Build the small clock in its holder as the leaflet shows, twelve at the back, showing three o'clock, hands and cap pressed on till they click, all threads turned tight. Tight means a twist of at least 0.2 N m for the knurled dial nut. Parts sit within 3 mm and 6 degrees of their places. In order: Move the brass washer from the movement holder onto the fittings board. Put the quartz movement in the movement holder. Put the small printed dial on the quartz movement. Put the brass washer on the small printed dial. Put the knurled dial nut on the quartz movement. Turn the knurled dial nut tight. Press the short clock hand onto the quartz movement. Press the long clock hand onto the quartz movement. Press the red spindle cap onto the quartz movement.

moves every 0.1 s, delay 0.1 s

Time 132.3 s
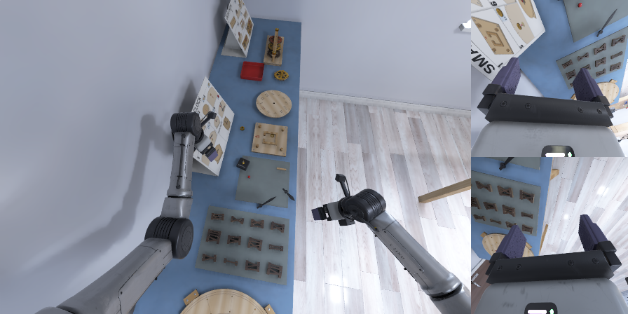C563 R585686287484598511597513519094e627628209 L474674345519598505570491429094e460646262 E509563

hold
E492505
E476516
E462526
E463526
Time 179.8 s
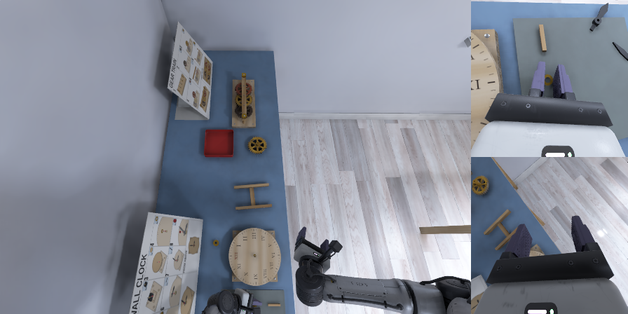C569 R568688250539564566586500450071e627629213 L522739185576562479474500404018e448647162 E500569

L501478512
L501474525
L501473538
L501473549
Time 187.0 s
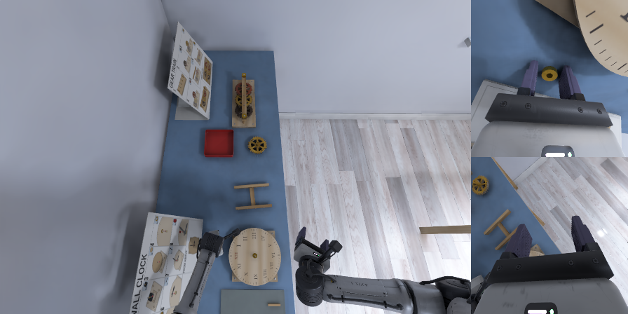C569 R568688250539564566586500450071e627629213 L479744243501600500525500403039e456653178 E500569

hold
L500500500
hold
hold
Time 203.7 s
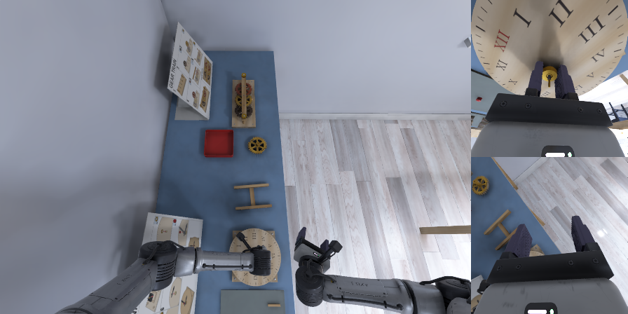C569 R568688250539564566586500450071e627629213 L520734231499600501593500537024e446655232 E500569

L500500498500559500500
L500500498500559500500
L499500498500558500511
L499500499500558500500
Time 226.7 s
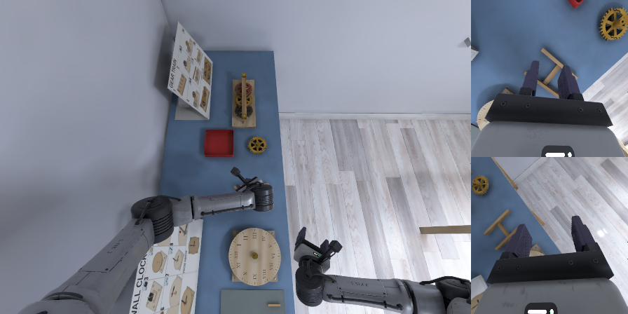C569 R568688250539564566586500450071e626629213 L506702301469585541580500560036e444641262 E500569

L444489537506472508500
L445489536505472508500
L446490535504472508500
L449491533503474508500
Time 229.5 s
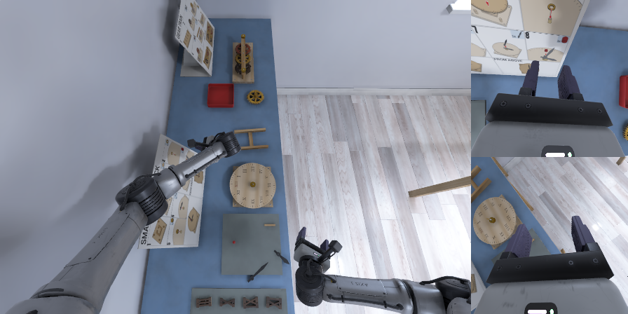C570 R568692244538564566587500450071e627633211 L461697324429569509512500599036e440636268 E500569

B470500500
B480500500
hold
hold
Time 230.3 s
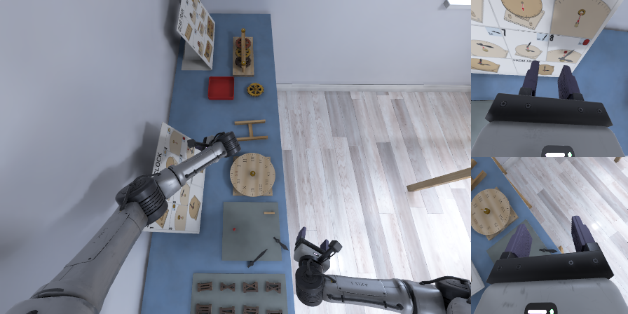C569 R568691248538564566587500450071e627633212 L461697327429569509512500599036e440636269 E500569

hold
R498503500500502500500
R495508499500505500500
R490517498500508500500
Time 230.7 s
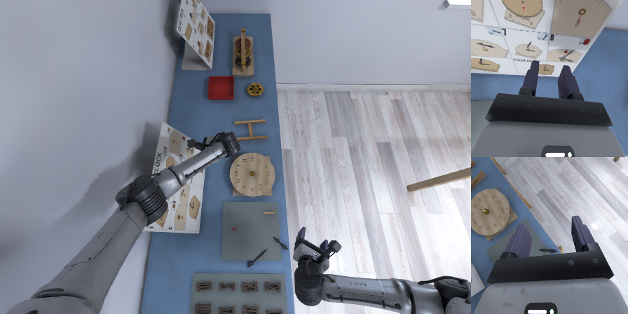C569 R568692248539564566586500448071e627633212 L461697327429569509512500599036e440636269 E500569

R487525498501512500460
R484534498501515499460
R482540497501517499460
R481544496500517499500
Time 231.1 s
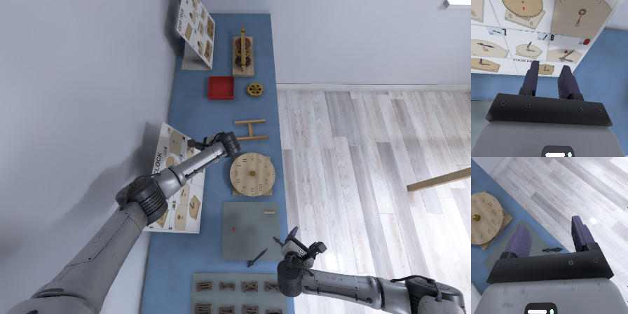C569 R562704247551563558575500434071e616642210 L461697327429569509512500599036e440636269 E500569

R481544496500517500500
R481544496500517500467
R482542496501516500500
R484537497500514500500
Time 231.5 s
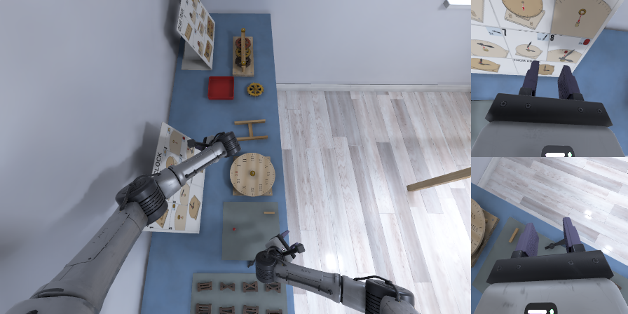C569 R555722245565562544556500417040e597654207 L461697327429569509512500599036e440636269 E500569

R488529498500511500500
R493519499500506500500
R497511499500503500500
R500505499
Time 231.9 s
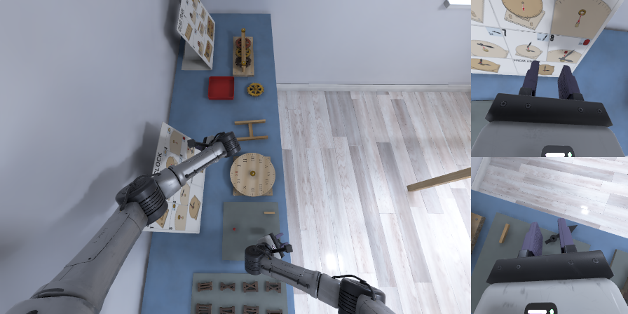C569 R550733245571561535545500410030e582659207 L461697327428569509512500599036e440636269 E500569

hold
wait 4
R500500501
hold
hold
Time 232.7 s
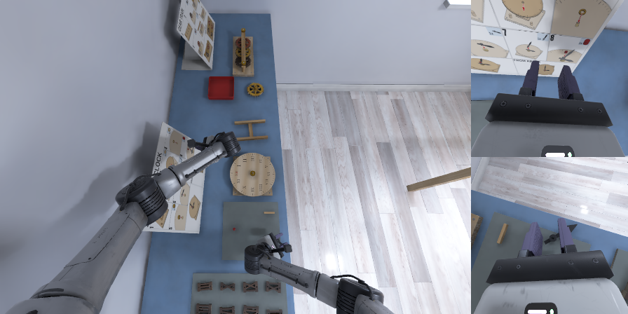C569 R550734245571561535544500410030e581659207 L461697327429569509512500599036e440636269 E500569

hold
R499502500
R499504500
R499508500
R500511499
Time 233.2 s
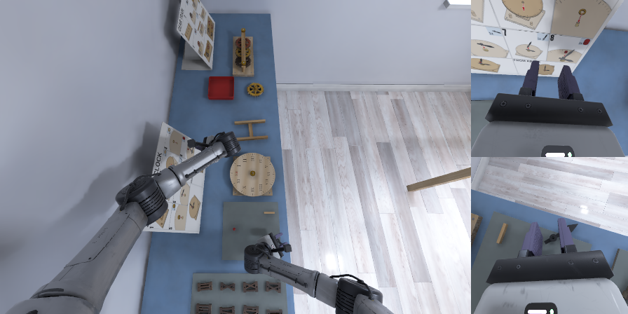C569 R550735245571562535544500410030e581659207 L461697327429569509512500599036e440636269 E500569

R501513499
R501512500
R500509500
R499506500
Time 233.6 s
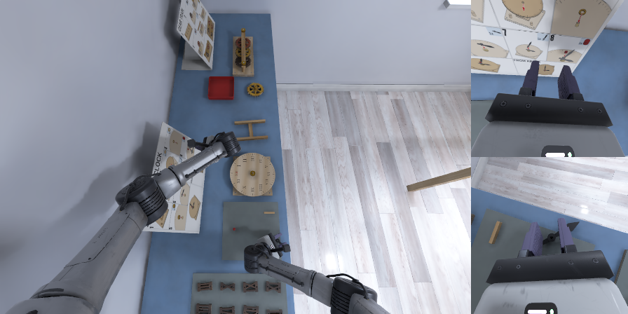C569 R550740245571561535544500410030e577660207 L461697327429569509512500599036e440636269 E500569

R500503500
hold
hold
R500500500499500500470
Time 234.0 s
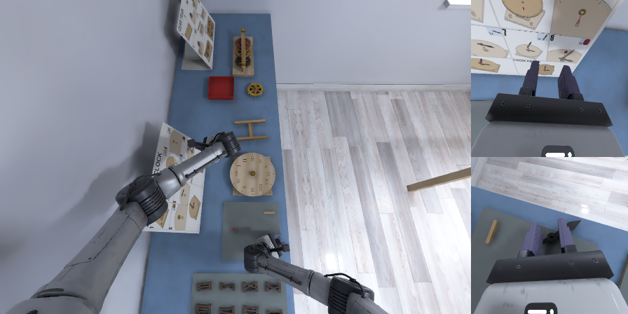C569 R550741245571561535544500410030e576660208 L461697327429569509512500599036e440636269 E500569

hold
hold
hold
hold
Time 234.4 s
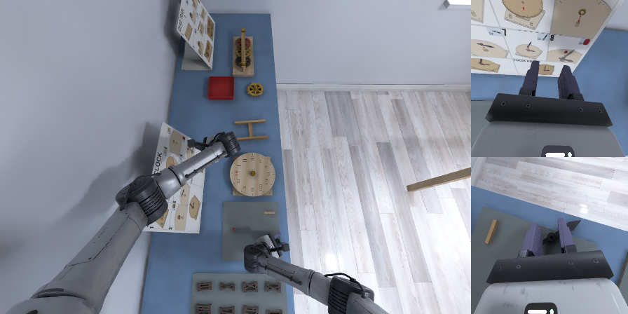C569 R550741245571562534544499410026e576660208 L461697327429569509512500599036e440636269 E500569

hold
hold
hold
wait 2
R499495504500496500500
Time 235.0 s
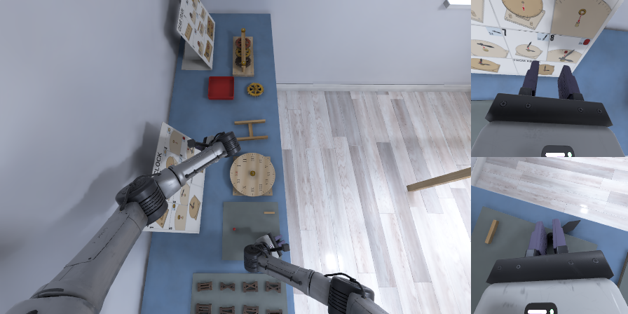C569 R550741245571562534544499410014e576660208 L461697327429569509512500599036e440636269 E500569

R497489510500492500500
R494480519500486500500e518495513
R491471527501480500500
R489463534501474500500
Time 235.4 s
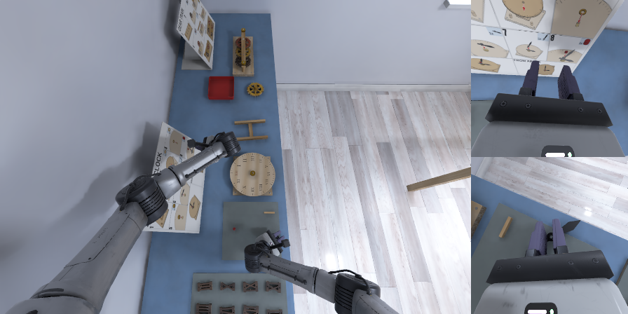C569 R548735250565562545557499418014e580659210 L461697327428569509512500599036e440636269 E500569

R487461538500470500500
R485467541500468500500
R484476542500467500500
R483486540500467500500
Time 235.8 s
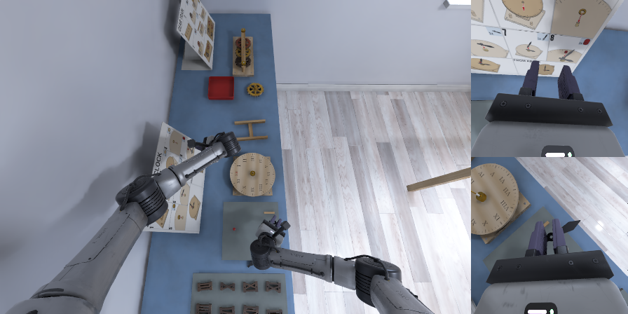C569 R542721266540562568586500449014e593654220 L461697327429569509512500599036e440636269 E500569

R483494539501467500500
R483498539501467500500
R484500539500467500500e514480535
R483500538499467501500
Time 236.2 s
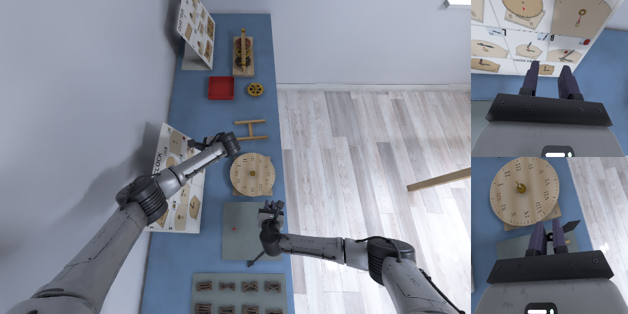C569 R535718282505561579600499494014e601647233 L461697327428569509512500599036e440636269 E500569

R484500538499467500500
R484500537499467500500
R484500537500467501500
R484500536500467501500
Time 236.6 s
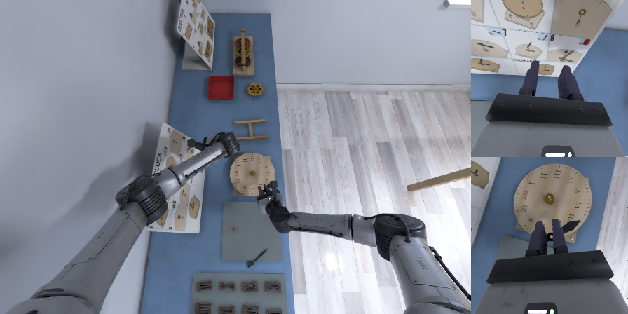C569 R528718298469562572591499540014e604639247 L461697327428569509512500599036e440636269 E500569

R484501534500467500500
R485502532500470500500
R487503528499474500500
R489506524499477499500
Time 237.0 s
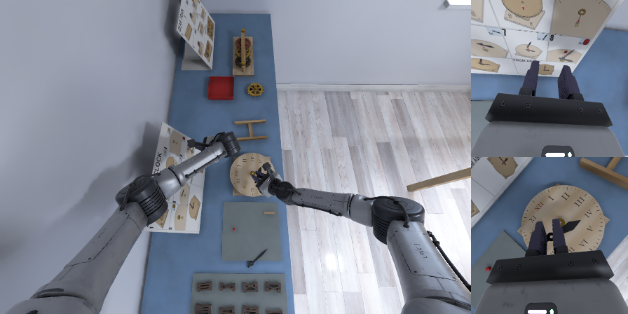C569 R522719312440561552565499576014e601634257 L461697328428569509512500599036e440636269 E500569

R492509520500479499500
R495512514500484500500
R497510508499491501500
R498505504500496500500
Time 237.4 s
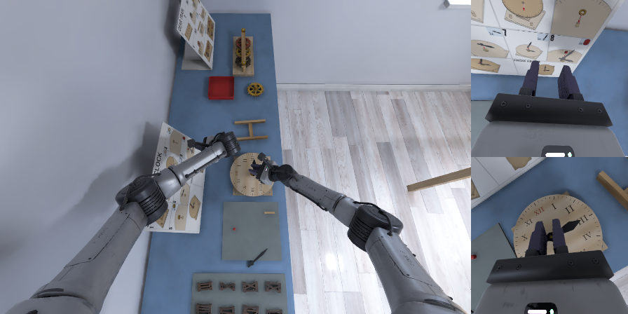C569 R519722319429562534542499591014e591642252 L461697327428569509512500599036e440636269 E500569

hold
R500501500
hold
hold
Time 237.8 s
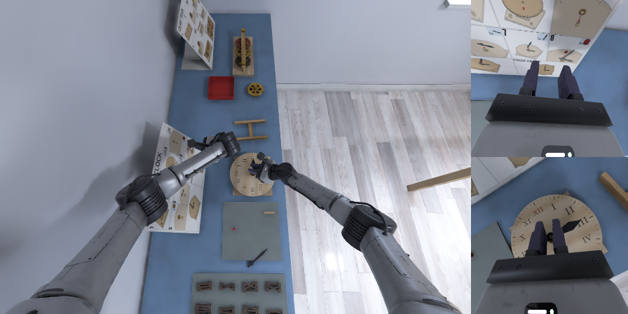C569 R519723320428562532540499592014e588643252 L461697327429569509512500599036e440636269 E500569

R500501499
R500502499499501501500
R500504499
R500506499
R500507500
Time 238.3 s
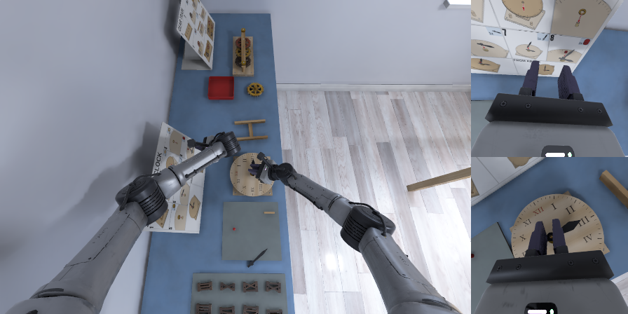C569 R519724320428562532541500591014e587644252 L461697327429569509512500599036e440636269 E500569

R499507500
R500507500
R500507500
R500508500
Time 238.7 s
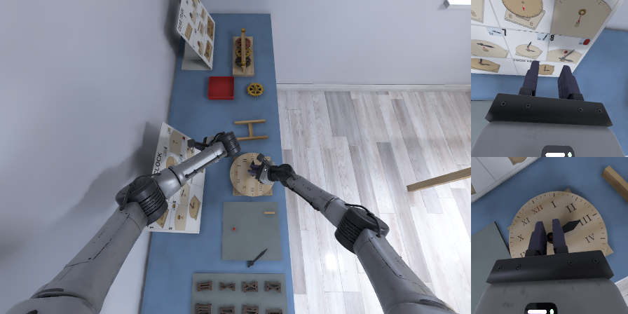C569 R519727320428561532541500591014e584646251 L461697327429569509512500599036e440636269 E500569

R500507500
R500504500
hold
hold
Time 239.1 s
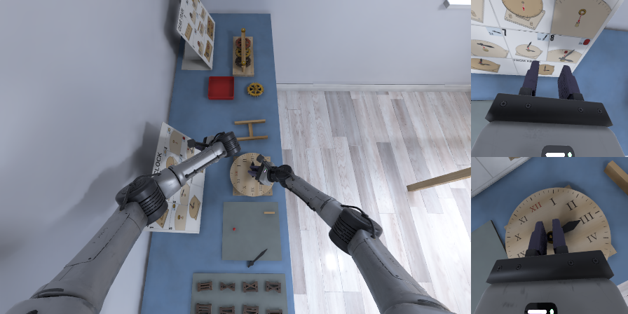C569 R519730320428561532541500591014e580647251 L461697327429569509512500599036e440636269 E500569

R500501500
R500503500
R500504500
R500505500
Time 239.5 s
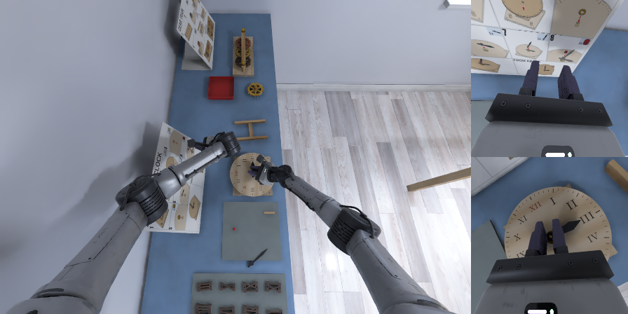C569 R519730320428561532541500591014e580647251 L461697327429569509512500599036e440636269 E500569

R500507500
R500508500
R500509500
R500510500
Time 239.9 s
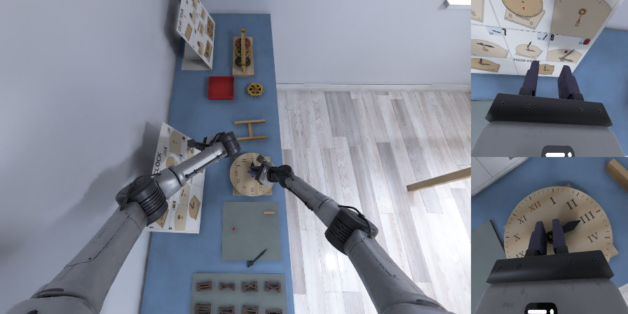C569 R519731320427561532541501591014e578648251 L461697327429569509512500599036e440636269 E500569

hold
hold
hold
R500506500
R500502500501500498513
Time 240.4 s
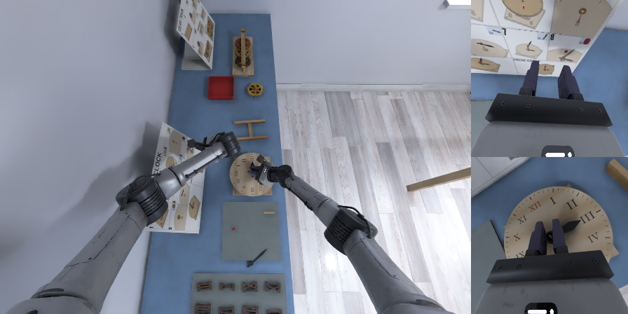C569 R519731320427560532541501591014e578648251 L461697327429569509512500599036e440636269 E500569

R500501500
hold
hold
hold
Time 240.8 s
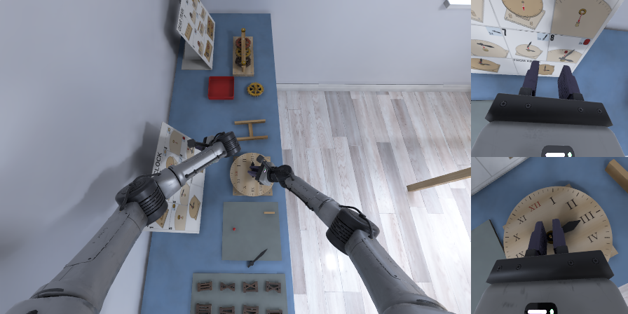C569 R519731320428561532541500591018e579647251 L461696327429569509512500599036e440636269 E500569

hold
hold
hold
R499497500
R499493500500500500503
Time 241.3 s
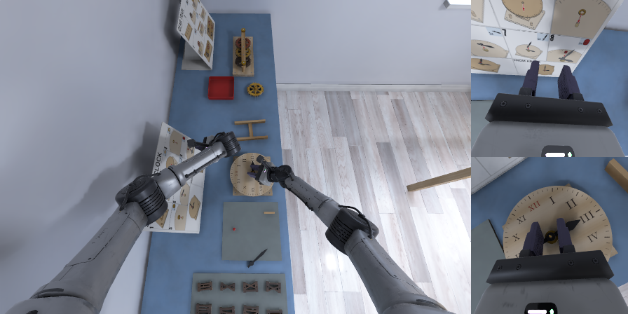C569 R519731320428561532541500591027e578647251 L461697327429569509512500599036e440636269 E500569

R500487500
R501482498500499500500
R500479492500495500500
R499481483500489500500
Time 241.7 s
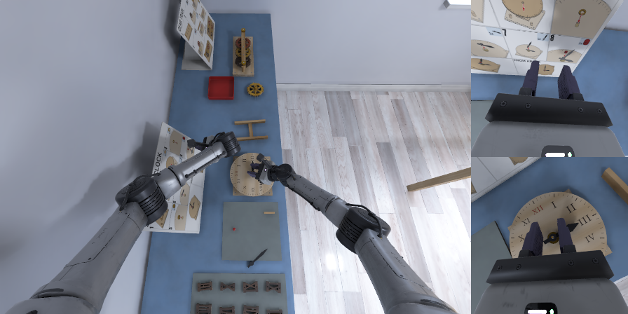C569 R518724318427562530538499592030e588644252 L461697327429569509512500599036e440636269 E500569

R498487471500482501500
R497494461500476501500
R496500453500471501500
R496503450499469501500
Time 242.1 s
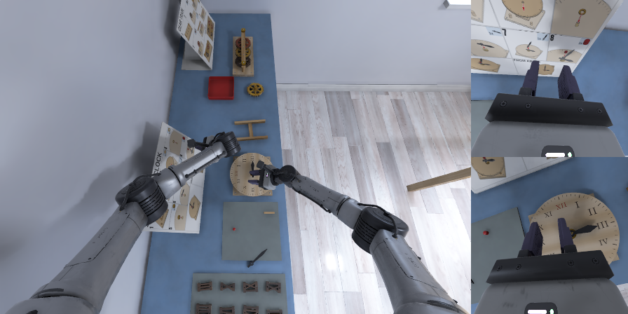C569 R517720306422561510513499599030e594642251 L461697327429569509512500599036e440636269 E500569

R497505449499468502500
R498506449499467502500
R498507449500467501500e493499506
R499507450500468501500
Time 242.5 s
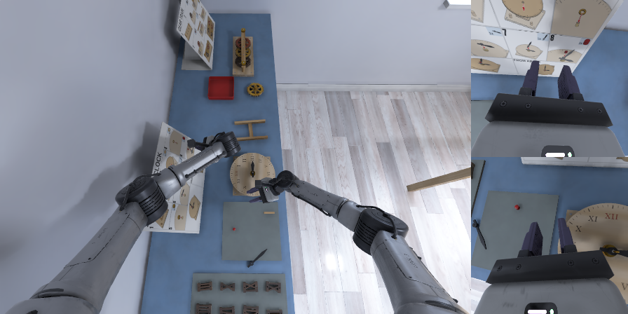C569 R517722285424560474467500594030e594642250 L461697327429569509512500599036e440636269 E500569

R500507450499468501500
R500507449499467501500
R500507450499467501500
R501507451499468500500
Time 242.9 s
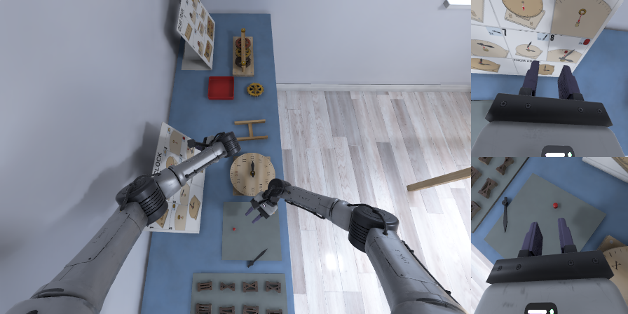C569 R517725264443559442428499570030e590643252 L461697327428569509512500599036e440636269 E500569

R501507451499468500500
R501507452499467500500
R501507452499467500500
R502507453499468500500
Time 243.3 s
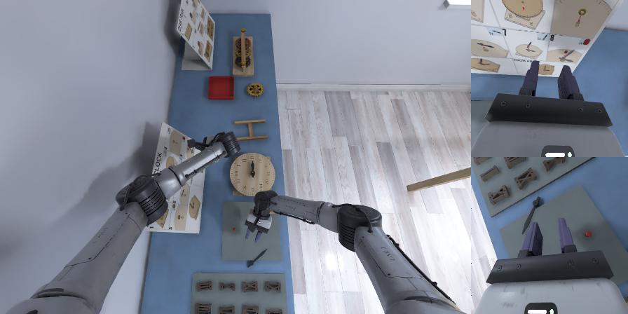C569 R517728243475558422405500531030e583645253 L461697327428569509512500599036e440636269 E500569

R502507454499468500500
R502507457499470500500
R501507465499475500500
R501507474499481500500
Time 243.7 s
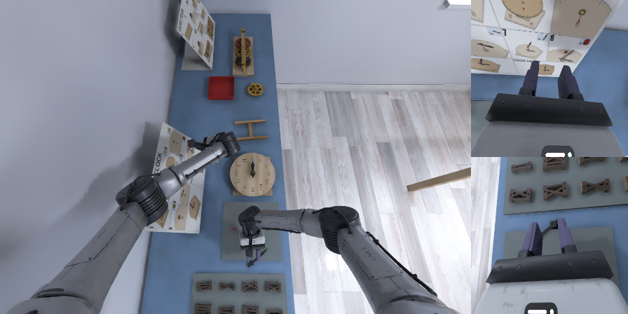C569 R518731225511557418401500487030e572648253 L461697327428569509512500599036e440636269 E500569

R501506484499488500500
R500505492500494500500
hold
R500501500500499500500
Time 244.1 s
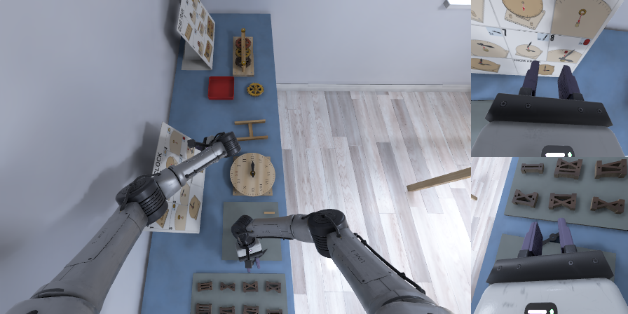C569 R519734219523556421404500472030e565650250 L461697327429569509512500599036e440636269 E500569

R500500500
hold
hold
R500502499
R501504499
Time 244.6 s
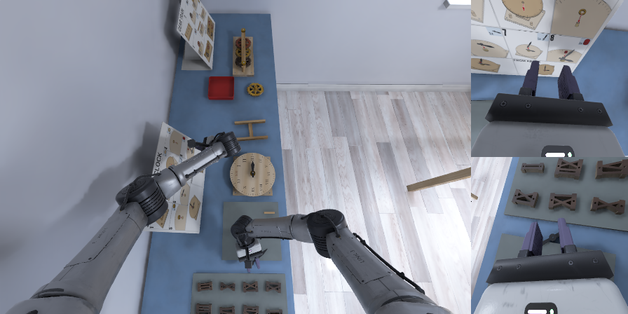C569 R519734219523556421404500471030e565650250 L461697327429569509512500599036e440636269 E500569

R501508498
R501512498500501499500
R500513498
R499512499
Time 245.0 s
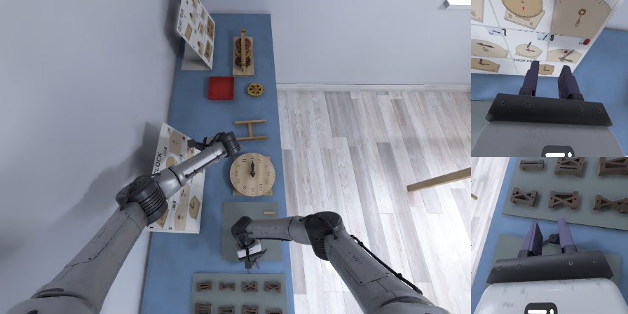C569 R519737218523556420404500472030e563651249 L461697327429569509512500599036e440636269 E500569

R500510500
R500507500
hold
hold
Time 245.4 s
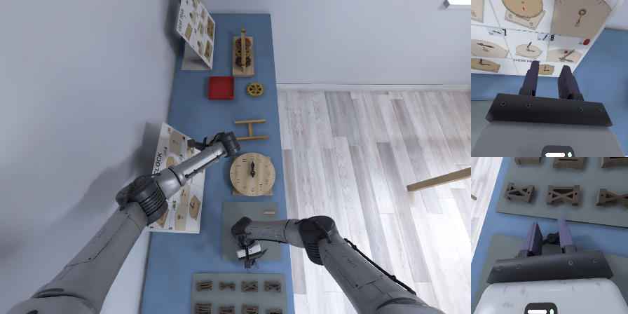C569 R519741218523556420404500472030e559652246 L461697327428569509512500599036e440636269 E500569

hold
R500500500500500500470
hold
hold
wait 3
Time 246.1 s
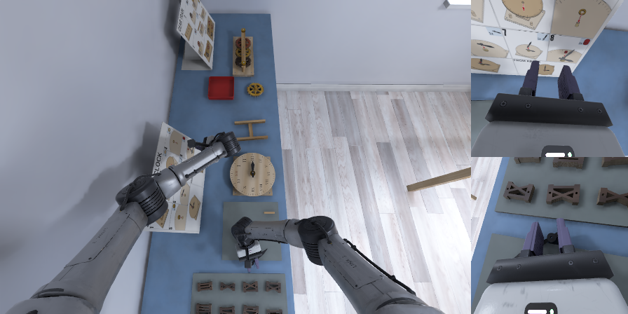C569 R519741218523556420404500472022e559652246 L461697327429569509512500599036e440636269 E500569

hold
hold
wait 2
R500498501
R500494502500502500500
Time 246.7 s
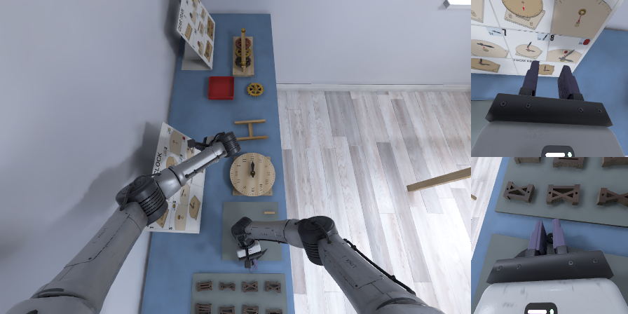C569 R519741218523556420404500472014e559652246 L461697327429569509512500599036e440636269 E500569

R499491507500507500500
R499489512500513500500
R497489517500521500500
R497490522500527500500
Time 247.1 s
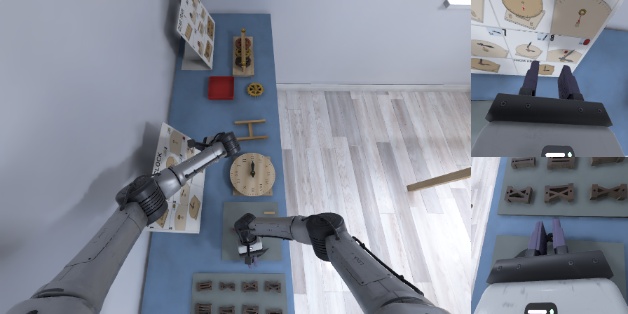C569 R518737221513556418401500485014e564651248 L461697327429569509512500599036e440636269 E500569

R496492526500531500500
R495493529500533501500
R495493529500533501500
R497493529500533500500
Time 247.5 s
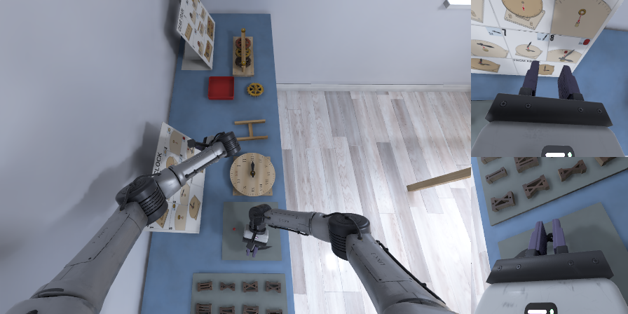C569 R516734232475556421405500530014e578649248 L461697327429569509512500599036e440636269 E500569

R496493530500533500500
R497493531500533500500
R497493531500533501500
R497493532500534501500
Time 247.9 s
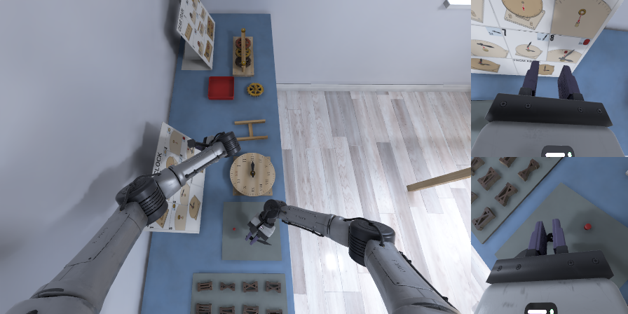C569 R515731245442556441429500570014e590647244 L461697327429569509512500599036e440636269 E500569

R497493532500534500500e521498485
R498493532500533500500e518498485
R499493533500533500500e515499483
R499493533500533500500e512501482
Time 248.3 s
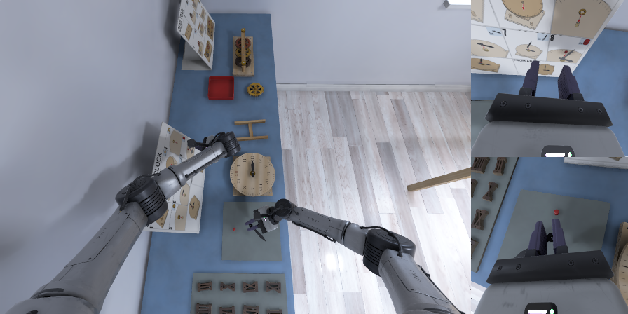C569 R514728259421556474469501595014e599646238 L461697327429569509512500599036e440636269 E500569

R499493533500533500500e510501483
R500493532500533501500e507501485
R501493532501533500500
R502494532501533500500
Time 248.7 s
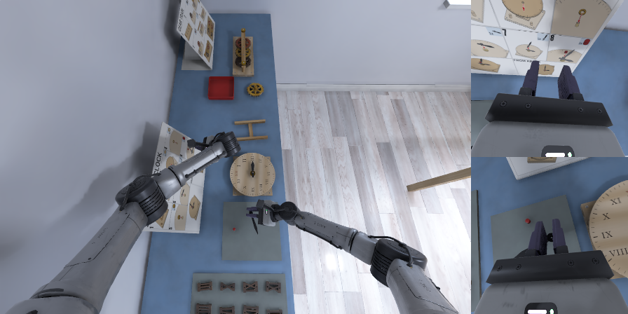C569 R515725273418556513516501599014e603646231 L461697327429569509512500599036e440636269 E500569

R502493533501533500500
R502493532500534500500
R503493533500534500500
R504494532500533500500
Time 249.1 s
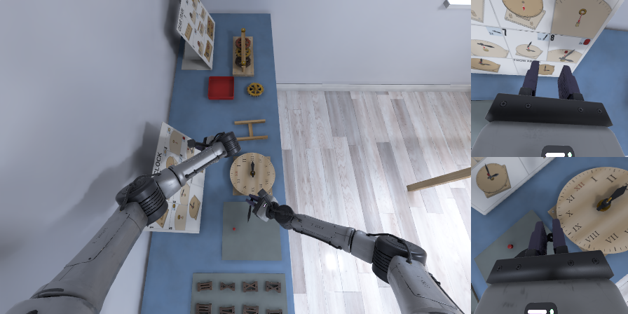C569 R516722287434556550560501580014e604645233 L461697327429569509512500599036e440636269 E500569

R504494530500532500500
R504494530500533500500
R505497530500533499500
R505500529500533499500
